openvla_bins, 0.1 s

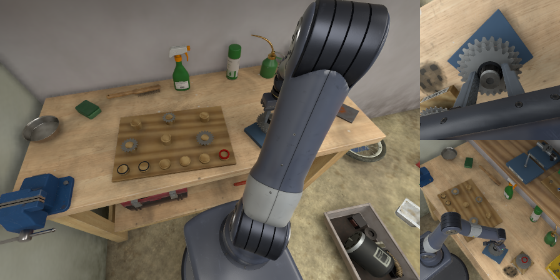R 244 -85 757, 0 57 82, -99 12 -8, 39. Camera 668, 0 -57 -82

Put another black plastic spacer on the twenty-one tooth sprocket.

128 128 128 128 128 128 115
